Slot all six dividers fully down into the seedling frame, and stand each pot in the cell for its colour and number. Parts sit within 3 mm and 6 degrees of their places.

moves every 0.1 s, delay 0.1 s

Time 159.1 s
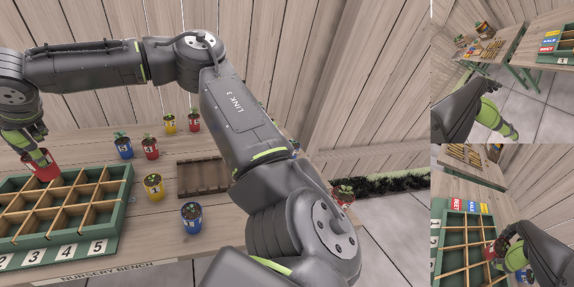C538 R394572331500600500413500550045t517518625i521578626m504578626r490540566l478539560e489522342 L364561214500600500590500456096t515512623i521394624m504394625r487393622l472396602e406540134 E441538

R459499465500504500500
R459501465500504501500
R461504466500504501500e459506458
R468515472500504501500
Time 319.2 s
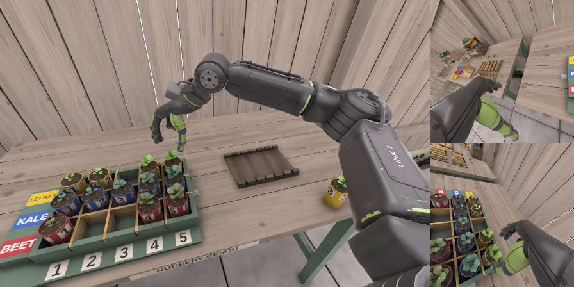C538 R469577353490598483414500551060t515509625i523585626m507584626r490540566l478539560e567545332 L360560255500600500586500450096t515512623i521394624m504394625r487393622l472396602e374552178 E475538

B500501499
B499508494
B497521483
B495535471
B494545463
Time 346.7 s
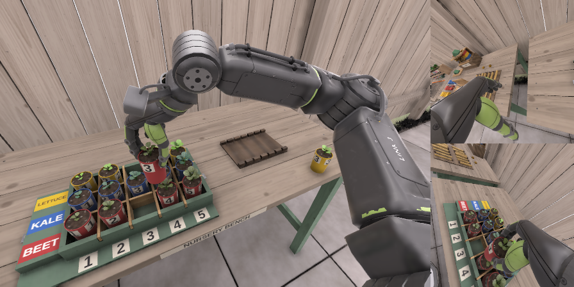C538 R463566325497600494410500543045t517517625i522577626m504577626r490540566l478539560e559538333 L360560255500600500586500450096t515512623i521394624m504394625r487393622l472396602e374552178 E475538

R484535494500494501500
R496532498
R501522500e502509501
R502510500
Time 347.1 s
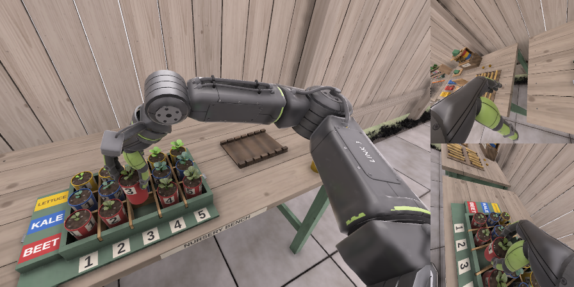C538 R454578322498600493406501534045t517517625i522577626m504577626r490540566l478539560e551545334 L360560255500600500586500450096t515512623i521394624m504394625r487393622l472396602e375552178 E475538

hold
R501499499
hold
hold
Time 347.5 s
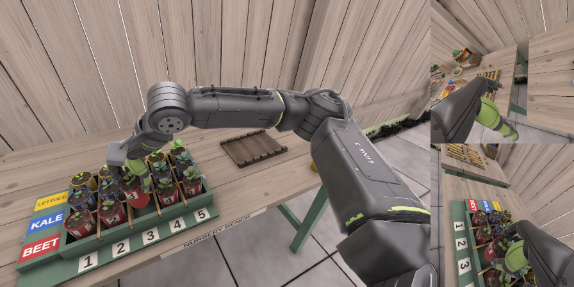C538 R454582322498600494406500534045t517517625i522577626m504577626r490540566l478539560e551545335 L360560255500600500586500450096t515512623i521394624m504394625r487393622l472396602e374552178 E475538

hold
R503498500
R504498499
hold
hold
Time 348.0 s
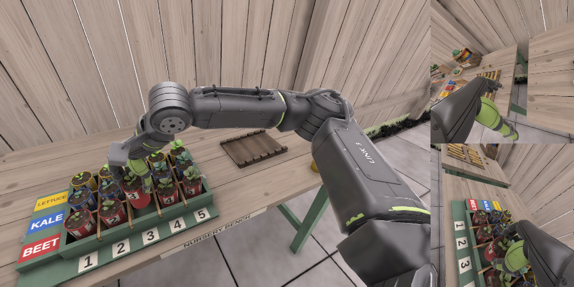C538 R454582322498600494406500534045t517517625i522577626m504577626r490540566l478539560e552545334 L360560255500600500586500450096t515512623i521394624m504394625r487393622l472396602e374552178 E475538

R501499500
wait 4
R501500500
R501506499
R502513499
R502520499
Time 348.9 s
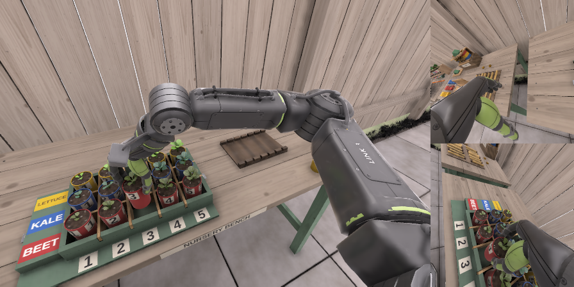C538 R454584322498600494406500534045t517517625i522577626m504577626r490540566l478539560e552546335 L360560255500600500586500450096t515512623i521394624m504394625r487393622l472396602e374552178 E475538

R502523500
R501520500
R501514500
R501509499
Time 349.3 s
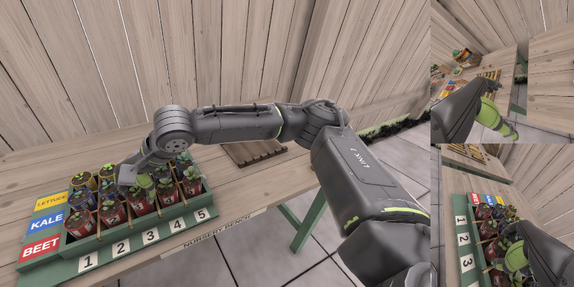C538 R455592321498600494406500534045t517517625i522577626m504577626r490540566l478539560e553551335 L360560255500600500586500450096t515512623i521394624m504394625r487393622l472396602e374552178 E475538

R501505500
R501502500
hold
hold
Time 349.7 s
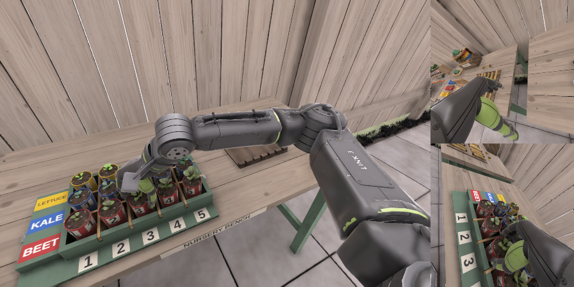C538 R455596321498600494406500534045t517517625i522577626m504577626r490540566l478539560e553553335 L360560255500600500586500450096t515512623i521394624m504394625r487393622l472396602e374552178 E475538

Rt500502500i500498500m500499500
Rt500501500i500501500m500501500
Rt500498500i500502500m500502500
Rt500496500i500504500m500505500
Rt500491500i500508500m500508500
Rt499493499i501506499m501505499
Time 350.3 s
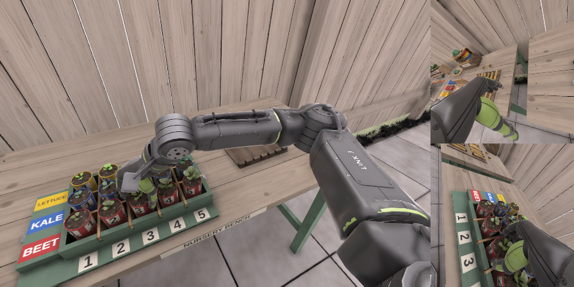C538 R455596321498600494406500534052t517514625i522581626m504581626r490540566l478539560e553553335 L360560255500600500586500450096t515512623i521394624m504394625r487393622l472396602e374552178 E475538

Rt499496499i501503499m502502499
Ri502500499
Rt499500500i501499500
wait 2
R501491499t500497500i500504500m501504500
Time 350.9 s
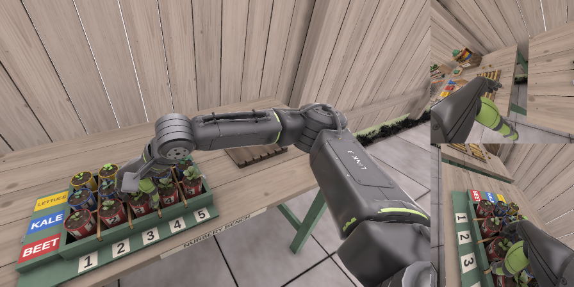C538 R455596321498600494406500534061t515509624i523585625m506584625r490540566l478539560e553553335 L360560255500600500586500450096t515512623i521394624m504394625r487393622l472396602e374552178 E475538

R502481499i500504500
R504468500
R510461503m500501500e507478498
R524467508500501500500e521481496
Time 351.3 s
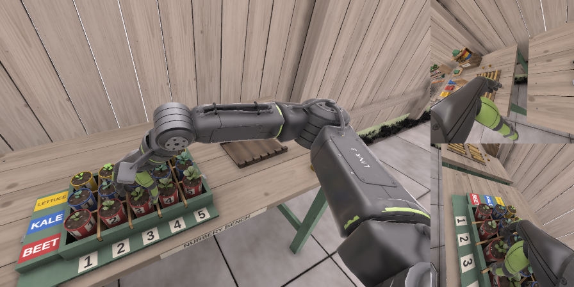C538 R455589321498600494406500535067t515506624i523588625m507588625r490540566l478539560e553549335 L360560255500600500586500450096t515512623i521394624m504394625r487393622l472396602e374552178 E475538

R540478513500503500500
R549489516500504500500
R551496517500504500500
R551499516500504500500
